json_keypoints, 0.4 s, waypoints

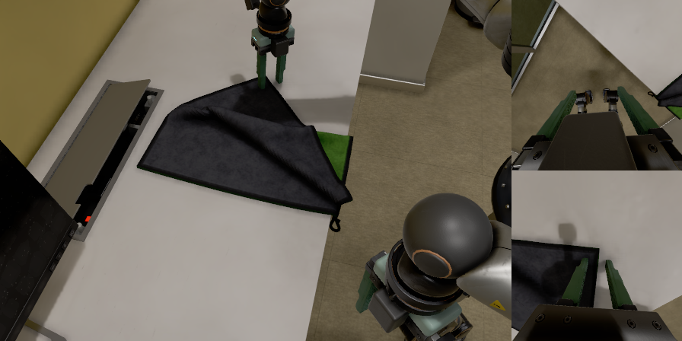R 251 -651 15, 2 -1 -100, -100 6 -2, 33. L 473 -30 213, 0 0 -100, 0 -100 0, 80. Camera 708 74 798, -30 -53 -79, -86 50 0
{"right": {"points": [248.6, -650.2, 134.6, 278.0, -653.0, 15.2, 224.7, -649.7, 14.0]}, "left": {"points": [472.6, -30.4, 332.8, 472.6, -80.4, 212.8, 472.6, 19.6, 212.7]}}

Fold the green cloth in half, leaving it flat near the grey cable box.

{"right": {"points": [252.4, -650.6, 135.2, 270.5, -652.4, 15.6, 239.5, -650.5, 14.9]}, "left": {"points": [473.0, -30.9, 332.8, 472.9, -80.9, 212.8, 472.9, 19.1, 212.8]}}
